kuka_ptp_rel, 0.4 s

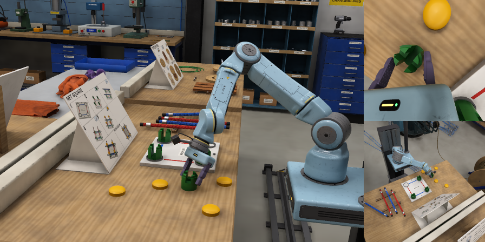R joints 25 55 65 119 89 -34 64, 546 224 38, 36 41 -84, 74 -67 -1, 64. Torso joints 522. Camera 388 1427 616, 14 -94 -31, -99 -16 4

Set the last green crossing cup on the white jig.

PTP_REL {A1 -0.84, A2 1.20, A3 -0.65, A4 -0.36, A5 -1.93, A6 -0.43, A7 1.58}
